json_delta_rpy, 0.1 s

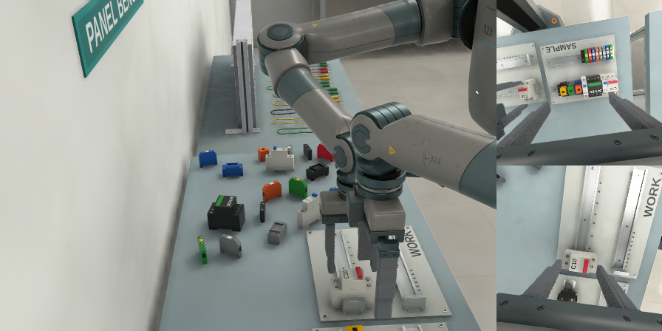R 441 67 109, 0 0 -100, -98 18 0, 76. L 483 275 247, 0 0 -100, 17 98 0, 128. Base. Camera 766 928 834, -13 -87 -47, -98 18 -6

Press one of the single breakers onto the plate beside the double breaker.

{"right": {"position": {"x": 0.1, "y": -13.1, "z": 2.6}, "rotation": {"roll": 0.0, "pitch": 0.0, "yaw": -5.4}}}
